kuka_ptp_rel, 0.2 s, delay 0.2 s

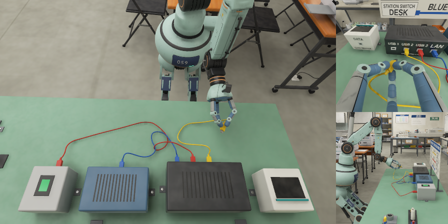R joints -14 34 141 9 -70 119, 481 99 109, 90 9 -42, -12 -88 -46, 11, tips 0 -14 145, 10 5 144, -13 8 145. Torso joints 230. Base. Camera 806 -148 713, -53 6 -85, 2 100 6

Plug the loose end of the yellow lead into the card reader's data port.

PTP_REL {A1 -0.74, A2 4.65, A3 -5.75, A4 -7.74, A5 -2.85, A6 8.30}
GRIP(8.2)
